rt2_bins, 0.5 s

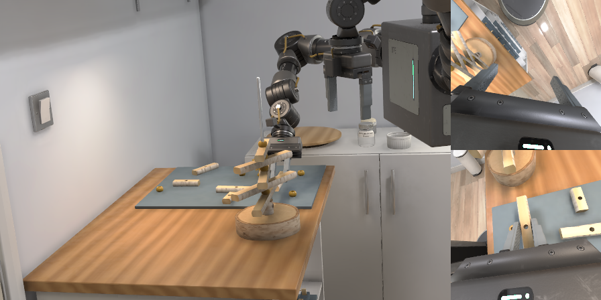R 437 -167 60, 24 67 -70, 94 -33 0, 24. L 341 259 321, 0 0 -100, -34 94 0, 110. Base. Camera 702 1667 611, -6 -97 -24, -99 9 -8

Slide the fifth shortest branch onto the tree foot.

0 137 149 216 129 127 134 254 128 128 128 128 128 128 0 128 128 128
